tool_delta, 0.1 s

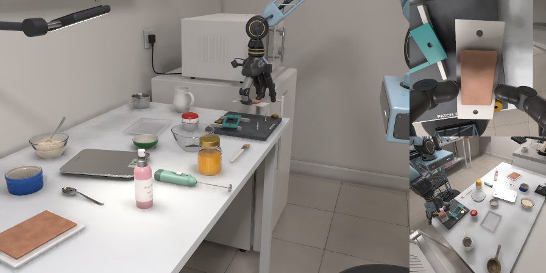R 188 412 1519, 0 100 0, 60 0 80, 43, tips 0 -35 158, 30 102 173, 0 31 160, -30 99 174. Camera 492, 0 34 94, 100 0 0

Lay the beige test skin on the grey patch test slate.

R486486495500500532486t500503499i500497502m500493498r500495502
